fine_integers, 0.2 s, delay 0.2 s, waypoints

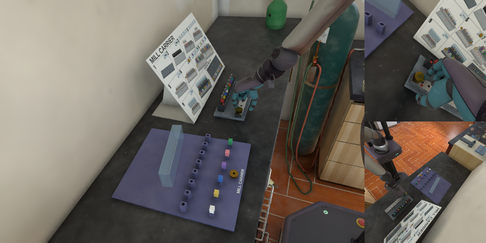R 499 -131 46, 0 0 -100, 100 4 0, 22, tips 15 21 124, 15 72 126, 6 43 74, -10 40 66, -22 39 59. Base. Camera 339 593 673, 38 -63 -68, -90 -41 -13
49857,-13092,4607,21784,22630,29,2181,1488,2094,12447,1505,7216,12563,641,4335,7413,-1015,4007,6590,-2154,3943,5942,0,0,0

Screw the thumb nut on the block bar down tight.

51262,-11257,4651,16318,26875,9,2171,1494,2037,12443,1502,7184,12568,637,4340,7429,-1017,4011,6607,-2091,3956,5869,-53,-20,0
